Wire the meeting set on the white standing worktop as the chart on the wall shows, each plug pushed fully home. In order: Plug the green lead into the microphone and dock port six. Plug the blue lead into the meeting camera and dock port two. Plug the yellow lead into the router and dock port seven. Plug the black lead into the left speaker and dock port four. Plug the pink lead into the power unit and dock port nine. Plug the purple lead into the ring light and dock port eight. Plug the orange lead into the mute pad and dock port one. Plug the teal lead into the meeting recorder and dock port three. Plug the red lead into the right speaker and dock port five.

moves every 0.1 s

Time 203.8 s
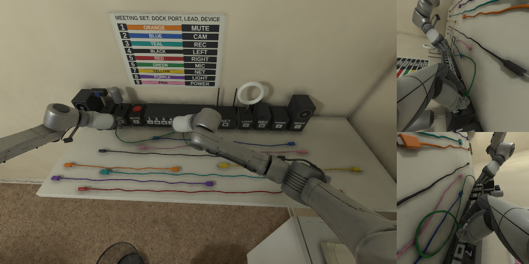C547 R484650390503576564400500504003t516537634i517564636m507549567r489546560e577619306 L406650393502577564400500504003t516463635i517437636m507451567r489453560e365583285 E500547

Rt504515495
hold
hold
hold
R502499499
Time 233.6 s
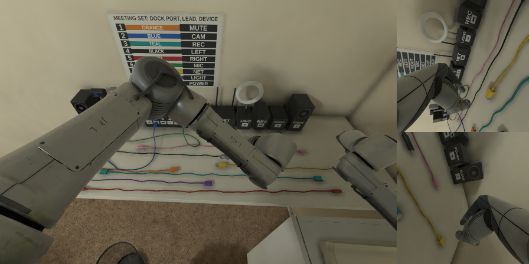C547 R645637347563577504493500600007t516534634i517567636m507547580r489543571e637613236 L526639348435576504493500400010t515468634i516431635m507453580r489457571e477557327 E500547

R536517491500509499500 L508522496e510532492
R521522495500505499500 L502519498e502527495
R509524497500502499500 L499514499e498522497
R502520498500501499500 L499511498e498520497
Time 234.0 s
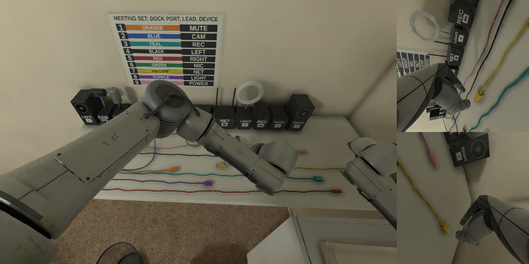C547 R656646344564577498502500600007t516534634i517567636m507547580r489543571e636615234 L529647347435576502496500400010t515468634i516431635m507453580r489457571e479568325 E500547

R499513498 L499507499e500514497
R498509499 L499506499e501508497
R499505499 L499503499
hold
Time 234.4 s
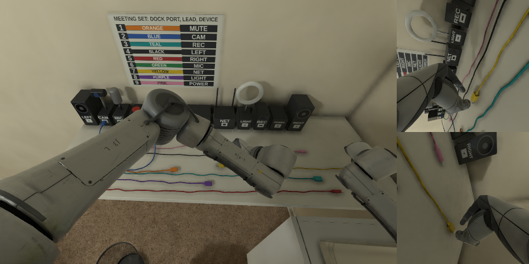C547 R657651344564577498503500600007t516534634i517567636m507547580r489543571e634617233 L529650348436576503496500400010t515468634i516431635m507453580r489457571e479573324 E500547

hold
L498499499
L498499499500499500500
hold
hold
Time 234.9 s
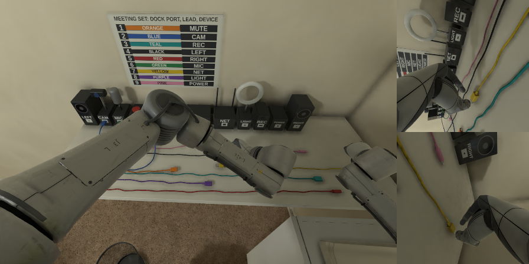C547 R657651344564577498503500600007t516534634i517567636m507547580r489543571e634617233 L529650347435576502496500400010t515468634i516431635m507453580r489457571e479573324 E500547

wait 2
R497498499 L497499499
hold
L497500499
hold
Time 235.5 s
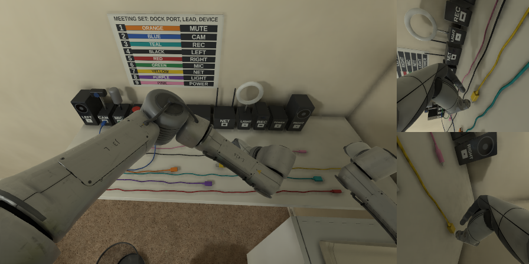C547 R656651344564577498502500600007t516534634i517567636m507547580r489543571e634617233 L528650348435576502496500400010t515468634i516431635m507453580r489457571e478573324 E500547

L499499499
R499500499t500498501i500502500 L499499499
R498504498 L499504499
R497509498t500498500 L499510499500499499500
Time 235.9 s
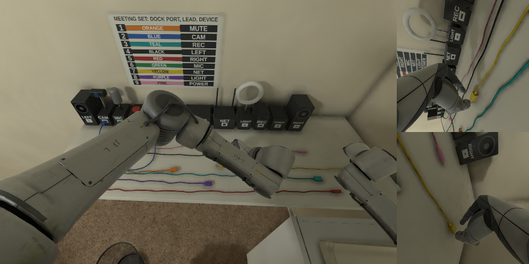C547 R656652344564577498503500600010t515532635i517569636m507547580r489543571e634618233 L528652348435576502496500400010t515468634i516431635m507453580r489457571e478573324 E500547

R498513498 L499513500
R498513499 L499514500e503515495
R499511499 L499512499e501517495
R499508499 L499509498e500517495
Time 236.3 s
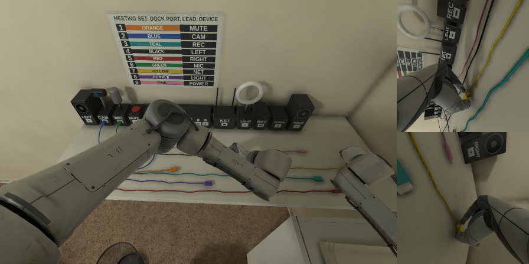C547 R656657344564577498503500600010t515532634i517569636m507547580r489543571e632620233 L528657348436577501498500400010t515468634i516431635m507453580r489457571e479578323 E500547

R499504499 L499504498
L499501499
hold
Li500500501
Rt500501500i500498500 Lt500498500
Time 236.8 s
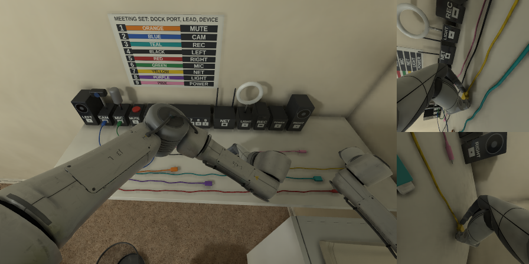C547 R656658344564577499502500600010t515532634i516569636m507547580r489543571e631621233 L528658348436577502497500400010t515468634i516431635m507453580r489457571e478581322 E500547

Rt501505500i501495500 Lt501495500i500503500
Ri501495500 L499501499t501495500i501505500
Ri501494500 Lt501495500i501505500
R500502498t501504500i501492499 Lt501494500i501506500
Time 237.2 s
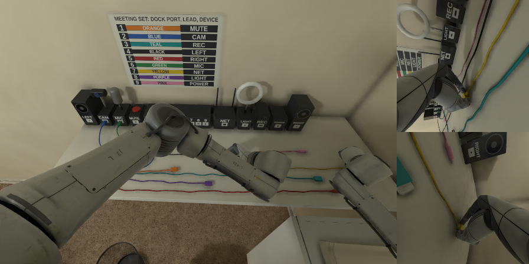C547 R656658345564576499502499600005t516536634i516567637m507547580r489543571e631621233 L529658348436577502497500400006t516465635i517433636m507453580r489457571e479581322 E500547

Ri501491499 Lt501494500i501507500
Rt500499500i501493499 Lt500497499i501508499
Rt501510497i503485495m500500499r500500499 Lt501487496i502513496m500500499r500500499
Rt502522492i505475490m500500496r500500497 Lt503476491i505523490m500500496r500500497
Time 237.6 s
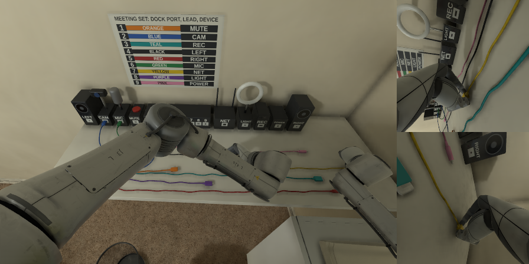C547 R656658345564576499502499600003t516537634i517564636m507547579r489543571e631621233 L529658348436577502497500400003t516463635i517435637m507452579r489457571e479581322 E500547

Rt504531487i507467484 Lt504467485i507532483
Rt504530487m500500497r500500497 Lt504469486i506532484m500500497r500500497
Rt503530487i503467484m500500497r500500497 L500504498499500500500t504470487i504533484m500500497r500500497
Rt504530487i506468485m500500497r500500497 Lt503469487m500500497r500500497
